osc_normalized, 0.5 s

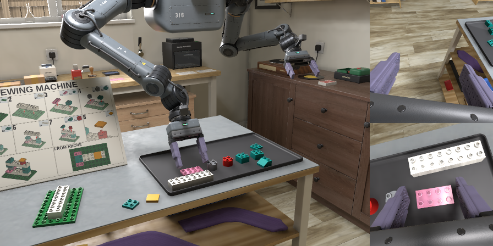R 531 -242 43, 61 -3 -79, -4 -100 0, 73. L 295 395 202, 82 -27 -51, -34 -94 -5, 94. Base. Camera 1356 -631 471, -86 39 -32, 42 91 -3

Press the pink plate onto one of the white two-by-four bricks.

[-0.001, -0.003, -0.107, 0.000, 0.000, 0.000, -0.56, 0.000, 0.000, 0.000, 0.000, 0.000, 0.000, -1.00, 0.000, 0.000, 0.000]
